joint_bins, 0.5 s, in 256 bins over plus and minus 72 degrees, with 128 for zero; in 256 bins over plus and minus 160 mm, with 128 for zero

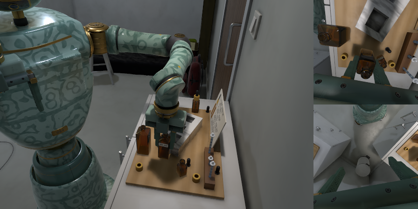R joints 137 37 -94 115 -95 115 -140, 390 -132 313, 0 0 -100, 0 100 0, 110. L joints 98 44 -87 101 124 -110 35, 518 208 112, 0 -1 -100, 85 53 0, 35. Torso joints 252. Base. Camera 881 -142 600, -62 54 -56, 66 76 0

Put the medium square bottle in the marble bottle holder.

128 128 128 128 128 128 128 255 117 161 148 144 136 113 26 1 128 128 128 128
